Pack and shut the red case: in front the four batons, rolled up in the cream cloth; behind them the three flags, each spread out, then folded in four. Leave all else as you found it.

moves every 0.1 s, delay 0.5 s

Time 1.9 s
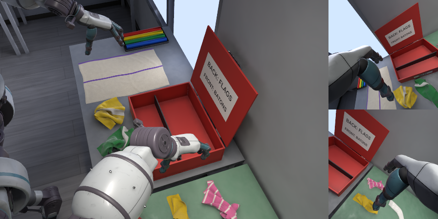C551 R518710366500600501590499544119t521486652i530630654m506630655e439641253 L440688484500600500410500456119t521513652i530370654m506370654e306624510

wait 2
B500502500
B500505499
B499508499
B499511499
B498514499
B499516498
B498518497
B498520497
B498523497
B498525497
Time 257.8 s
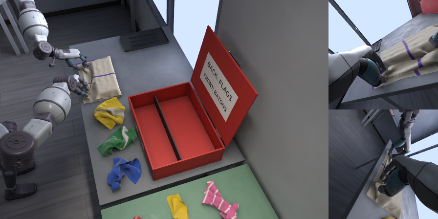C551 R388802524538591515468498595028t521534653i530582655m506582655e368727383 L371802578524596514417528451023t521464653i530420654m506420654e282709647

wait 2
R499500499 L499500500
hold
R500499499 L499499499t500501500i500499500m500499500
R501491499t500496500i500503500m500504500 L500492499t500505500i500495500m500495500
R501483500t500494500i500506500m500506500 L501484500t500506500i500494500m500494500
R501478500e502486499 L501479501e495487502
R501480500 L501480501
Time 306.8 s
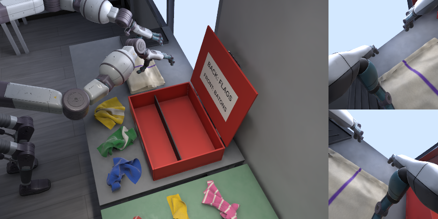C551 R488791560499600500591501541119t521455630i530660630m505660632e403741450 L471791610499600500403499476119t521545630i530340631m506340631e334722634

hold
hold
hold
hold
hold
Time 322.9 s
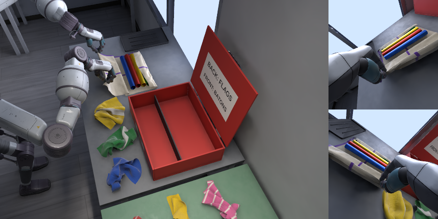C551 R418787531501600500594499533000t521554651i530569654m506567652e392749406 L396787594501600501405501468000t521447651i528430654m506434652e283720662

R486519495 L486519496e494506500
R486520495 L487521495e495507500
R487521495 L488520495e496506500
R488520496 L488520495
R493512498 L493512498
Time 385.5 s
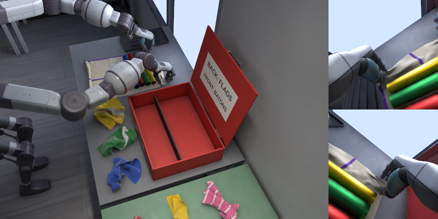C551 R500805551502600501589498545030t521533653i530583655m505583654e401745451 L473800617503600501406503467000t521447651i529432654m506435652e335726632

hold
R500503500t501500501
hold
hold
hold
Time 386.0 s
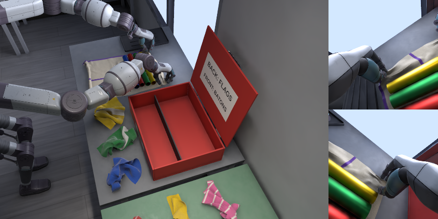C551 R500807551502600501589498545030t521533653i530583655m505583654e400746452 L473800617503600501406503467000t521447651i529432654m506435652e335726631

R500503500
Rt501501500i500499500
Rm500499500
Rt501502500i500498500m500498500
R499503499t501505499i500497499
Rt502513497i500492498m501496499
Rt502520495i500487497m501494498
Ri500490497
Rt500507498i500496499
Rt500498501i500501501m500499500
Rt500496502i500502501
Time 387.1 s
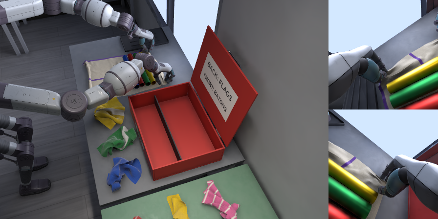C551 R499807551502600501589498545025t521536653i529580654m505581654e400746451 L473800617503600501406503467000t521447651i529432654m506435652e335726631

R499500500t499493502i500504501m500501501
R499500500t499491503i500506502m499503502
Rt499489503m499501501
Rt499490503m500500501
R499502499t500496501m500501500
Rt501505499i500497499m500499499
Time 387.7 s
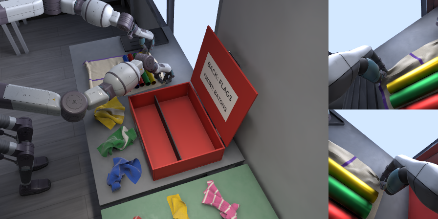C551 R499807551502600501589498545004t523549650i529571653m506575653e400746451 L473800617503600501406503467000t521447651i529432654m506435652e335726632

Rt500501500i500499500m500499500
Rt500503500i500498500m500499500
Rt501507498i500496499m500497499
Rt501513496i500492497m500496498
Rt501509497i500495498m500497499
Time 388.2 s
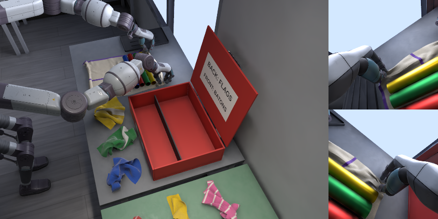C551 R499807551502600501589498545016t521541653i530577654m506577654e400746451 L473800617503600501406503467000t521447651i529432654m506435652e335726631

Rt500502500i500499500
Rt500498501i500501501m500501501
Rt500496502i500502501
R500500500t500495502
Rt500497501i500500501m500499500
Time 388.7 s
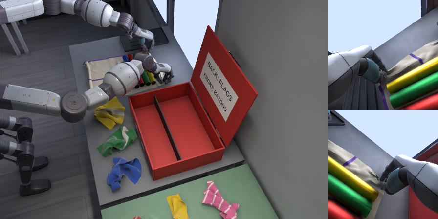C551 R499807551502600501589498545000t522552650i530570652m506573653e400746451 L473800617503600501406503467000t521447651i529432654m506435652e335726631

Rt500502499i500497499m500498500
Rt501507497i500494498m500496499
Rt501515494i500489496m500494498
Rt502520492i500487495m501493497
Rt502520492i499486495
Rt503520492i499486494m500496499
Ri499485494
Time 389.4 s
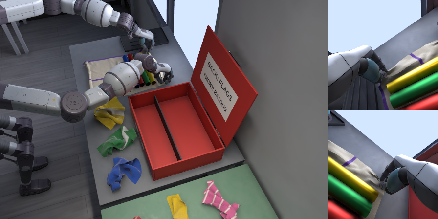C551 R499807551502600501589498545001t522550651i530570653m506572653e400746451 L473800617503600501406503467000t521447651i529432654m506435652e335726632

Rt503519491i500484493m500495498
Rt503520491i500483493
hold
hold
hold
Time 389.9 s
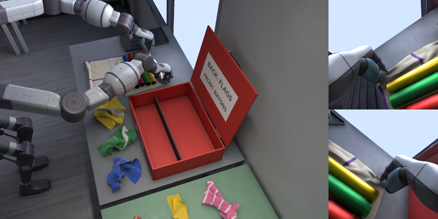C551 R499807551502600501589498545000t521555650i530569653m506567652e400746451 L473800617503600501406503467000t521447651i529432654m506435652e335726631

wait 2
R499498499
R498495499
R498494499e502495495
R498494500
R498494500
R498494500
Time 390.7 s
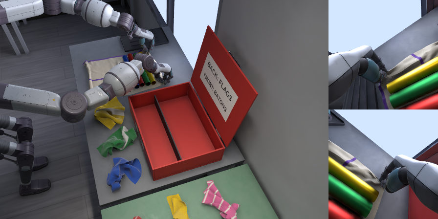C551 R499807551502600501589498545000t521556650i531567653m506567652e400746450 L473800617503600501406503467000t521447651i529432654m506435652e335726631

R498494500
R498494500
R498494500
R498494500
hold
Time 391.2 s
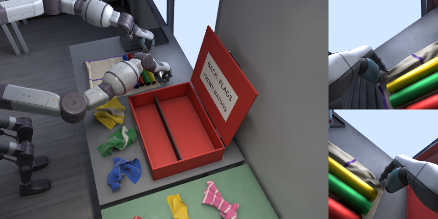C551 R498804551502600501589497545000t521556650i531567653m506567652e401745449 L473800617503600501406503467000t521447651i529432654m506435652e335726632

hold
hold
hold
hold
R498497499 L498498500
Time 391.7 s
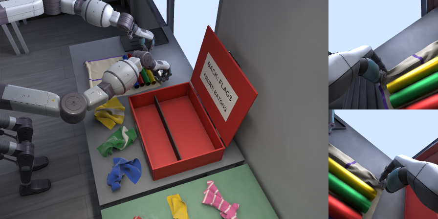C551 R497801551502600501589497545000t521556650i531567653m506567652e401744447 L473800617503600501406503467000t521447651i529432654m506435652e335726632

R496494499 L496496499
R495492498 L494494498
R495492498 L494494498
R496493498 L495495498
R496493499 L495495499
R495493499 L495495498
R495493499 L495495499
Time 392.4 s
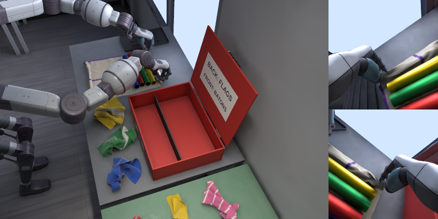C551 R496800551502600501589498545000t521556650i531567653m506567652e401743446 L471799617503600501406503467000t521447651i529432654m506435652e334726633

R495493499 L495496498
R495495498 L495497498
R495496498 L495497498
R495497498 L495497499
R495497498 L495497499
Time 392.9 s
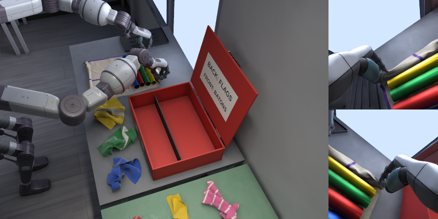C551 R493796550502600501589497545000t521556650i531567653m506567652e402743443 L469797616503600501406503467000t521447651i529432654m506435652e332725635

R494497498 L495497499
R494496499 L496497498e499495502
R495496498 L496497498
R495496499 L496497498
R495497498 L495498499
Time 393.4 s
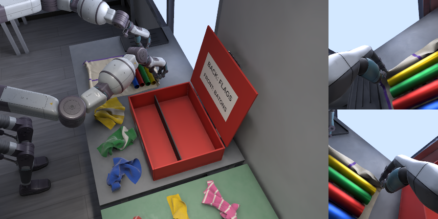C551 R491794549502600501589497545000t521556650i531567653m506567652e402742441 L466795615503600501406503467000t521447651i529432654m506435652e330724637

R495496498 L495497499
R495496498 L495497499
R495497499e501495495 L495497498
R495497499e501496495 L495497498
R495496498 L496497498
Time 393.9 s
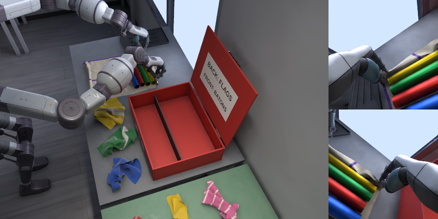C551 R488792548502600501589498545000t521556650i531567653m506567652e401742438 L464794614503600501406503467000t521447651i529432654m506435652e328722638

R494497498 L496497498
R495496498 L496496498
R495496498 L495496499
R495496498 L495497499
R495496498 L495497499
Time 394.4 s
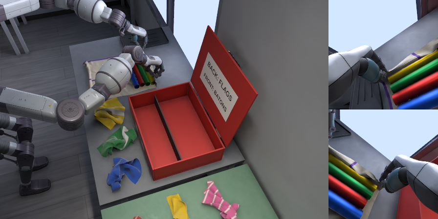C551 R485790547502600501589498545000t521556650i531567653m506567652e402741436 L462792614503600501406503467000t521447651i529432654m506435652e326722640

R495497498 L495497498
R495497499 L495497498
R495496499 L495497498
R495496498 L496497498
R495496498 L496497499
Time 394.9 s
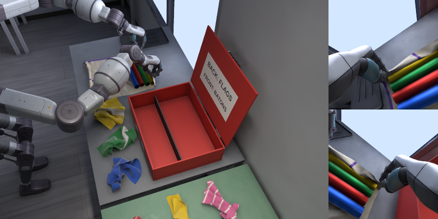C551 R483788546502600501589497545000t521556650i531567653m506567652e401741433 L459791613503600501406503467000t521447651i529432654m506435652e325721642

R495497498 L495497498
R495496498 L495497499
R495496498 L495497498
R494496498 L495497499
R494497499 L495497498e499493502
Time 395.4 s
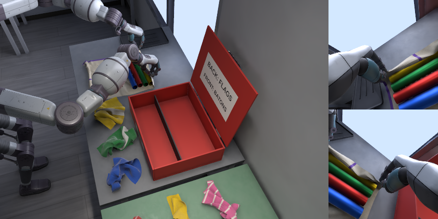C551 R480787545502600501589497545000t521556650i531567653m506567652e401741431 L457789612503600501406503467000t521447651i529432654m506435652e323721643

R495497498 L496497498e498494502
R496496499 L496496498
R497498499
hold
hold
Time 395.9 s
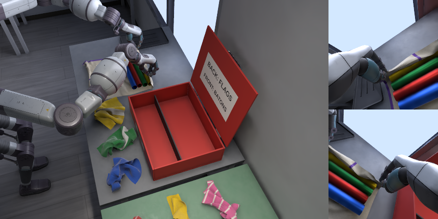C551 R478785544502600501589498545000t521556650i531567653m506567652e401741429 L454788611503600501406503467000t521447651i529432654m506435652e321719644

hold
hold
hold
hold
hold
R498499499 L498499499
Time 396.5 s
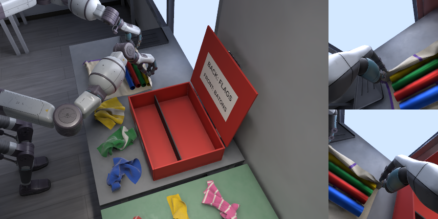C551 R476784544502600501589498545000t521556650i531567653m506567652e401740428 L453787611503600501406503467000t521447651i529432654m506435652e321719645

R496498498 L496498498
R494498497 L494497498
R493498497 L494497498
R492497498 L494498499
R493497499 L494498498
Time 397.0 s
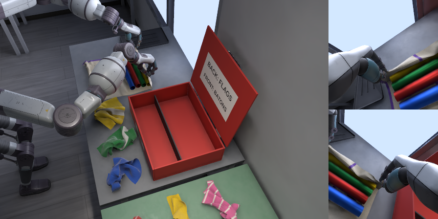C551 R476784544502600501589498545000t521556650i531567653m506567652e401740428 L453787611503600501406503467000t521447651i529432654m506435652e320718645

R493498498 L494498498
R493498498 L494498497
R493497497 L494498498
R493497497e500496494 L494498498
R493498497 L493498498
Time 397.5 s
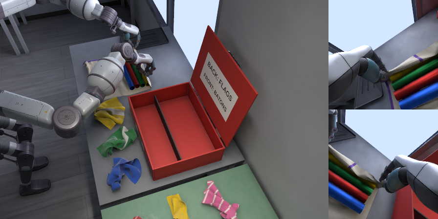C551 R473783543502600501589497545000t521556650i531567653m506567652e400740426 L451786610503600501406503467000t521447651i529432654m506435652e318718647

R493498498 L493498498
R492498498 L494498498
R492498498 L494498498
R493498498 L494498498
R493498498 L493498498
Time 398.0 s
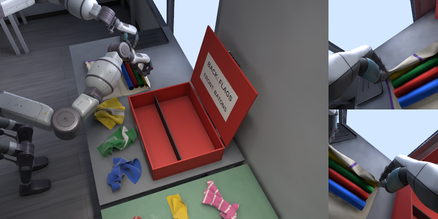C551 R470782542502600501589497545000t521556650i531567653m506567652e400740423 L448785609503600501406503467000t521447651i529432654m506435652e316718648

R492498498 L493499497
R492498497 L493499497
R493499497 L494499498
R493498497 L493498498
R492499497 L493499498e496494503
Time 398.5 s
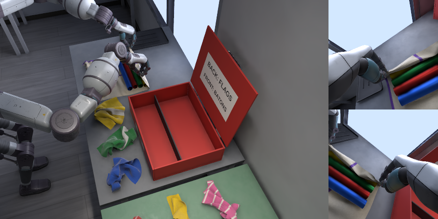C551 R466781541502600501589497545000t521556650i531567653m506567652e399740421 L444784608503600501406503467000t521447651i529432654m506435652e314718649

R492498498 L493499498e497496502
R492499498 L494499498
R492498497 L493499497
R492500497 L493499498
R492499497 L493499498
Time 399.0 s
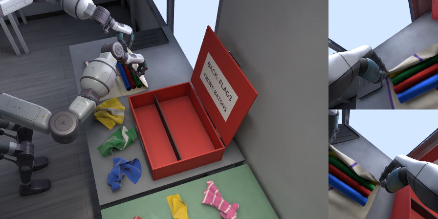C551 R462780539502600501589497545000t521556650i531567653m506567652e399740418 L441783606503600501406503467000t521447651i529432654m506435652e312717651

R492499497 L493499498
R492499497 L493500497
R492499498 L493499497
R492500498 L493500497
R492499497e500496495 L493499497
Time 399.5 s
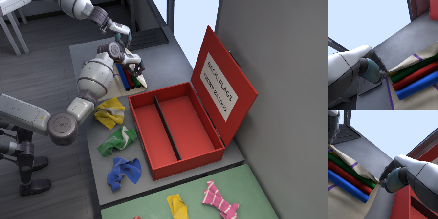C551 R458779538502600501589497545000t521556650i531567653m506567652e398740416 L437783605503600501406503467000t521447651i529432654m506435652e310717652

R491499497 L493500498
R492499497 L492499498
R492500497 L492500498
R492499497 L493500497
R491500497 L493501498e497496502
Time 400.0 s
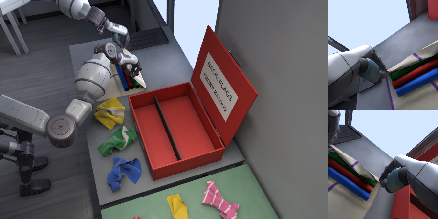C551 R454779537502600501589497545000t521556650i531567653m506567652e397740413 L434782604503600501406503467000t521447651i529432654m506435652e307717653

R490506497 L492505497
R488513497 L490511496
R489518496 L491516496
R490519496 L492516498
R491519497 L493516498
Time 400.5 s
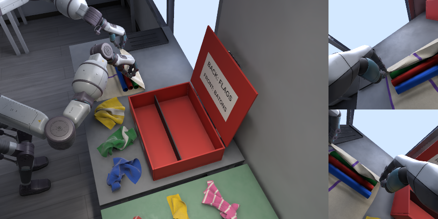C551 R450778535502600501589497545000t521556650i531567653m506567652e397740411 L430782603503600501406503467000t521447651i529432654m506435652e305717654

R492518497 L493515498
R493517498e496505495 L494514498
R494517498 L495514499
R495516499 L496513498
R496514499 L497512499
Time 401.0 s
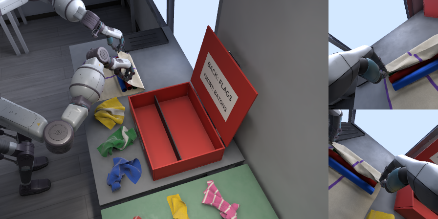C551 R445786534502600501589498545000t521556650i531567653m506567652e394745408 L426788601503600501406503467000t521447651i529432654m506435652e303719655

R498508499
R499503499 L499503500
hold
hold
hold
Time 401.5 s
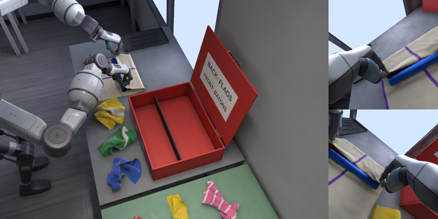C551 R442794533502600501589498545000t521556650i531567653m506567652e392748407 L423795600502600501406502467000t521447651i529432654m506435652e302723655

R500504500 L500501500
R499507500t504519492i498486494 L499503499
R498507500t503511495i499491496m500498499 L497503499t502485494i500512495m501502499
R497503499t501496501i499501500m500504502 L497501499t501500500i501501499m500495501
R496500499t501486503i500507501m500508502 L497499499t500511502i501494500m500490502
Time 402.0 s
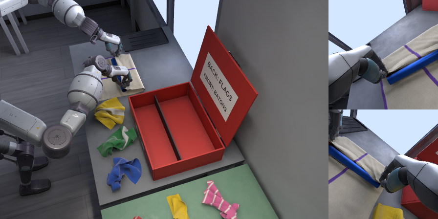C551 R441795532502600501589498545000t521556650i531567653m506567652e392748406 L423797600502600501406503467000t521447651i529432654m506435652e302723655

R496500499t500487504i499505502m500505503 L496499498t500509503i500497501m500495502
R497500499t501487503i500507501m500506501 L496500498t500511502i500494501m500495501
R497500498t500490501i500507500m500506500 L497500499t500508500i500494500m500495500e499496501
R497500498t500492500i500508500m500507500 L497500499t500509500i500491500m500491500
R497500499m500505500 L497500499
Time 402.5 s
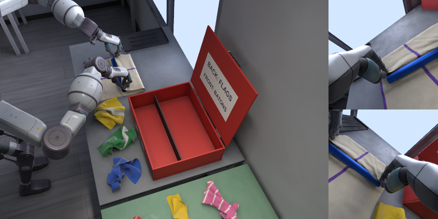C551 R440798532502600501589498545000t521552651i530569653m506571653e391749406 L422797600502600501406503467000t522449651i530431654m506430653e301724655

R498500499
L499501500i500499500m500499500
R498500499 L497500499
R496500499 L495500498
R495500499 L493499497
